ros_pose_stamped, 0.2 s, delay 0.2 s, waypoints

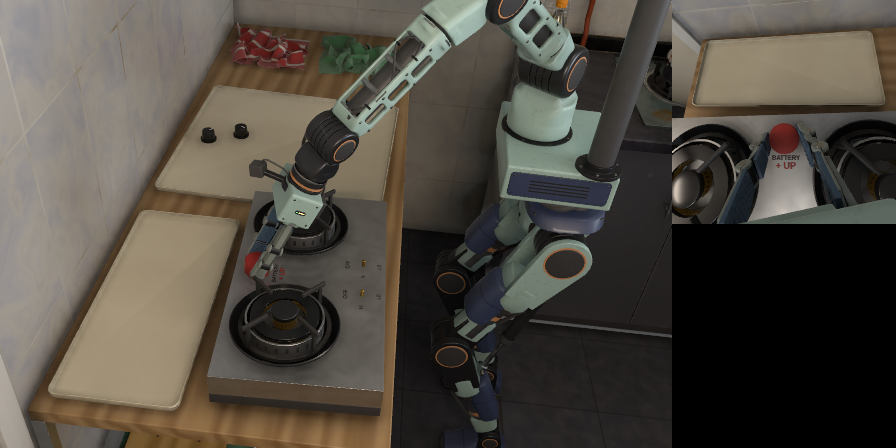R 539 426 913, 42 12 -90, 30 -95 2, 46. Base. Camera 302 1383 1785, 8 -78 -62, -99 -14 5
pose: {position: {x: 0.5387, y: 0.4263, z: 0.9132}, orientation: {x: -0.963, y: -0.152, z: -0.221, w: 0.025}}
gripper: {position: 0.0458}
base: {forward: 0.0000, left: 0.0000, turn_left: 0.000}

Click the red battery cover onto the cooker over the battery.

pose: {position: {x: 0.5423, y: 0.4262, z: 0.9104}, orientation: {x: -0.973, y: -0.152, z: -0.169, w: 0.028}}
gripper: {position: 0.0347}
base: {forward: 0.0000, left: -0.0005, turn_left: 0.000}
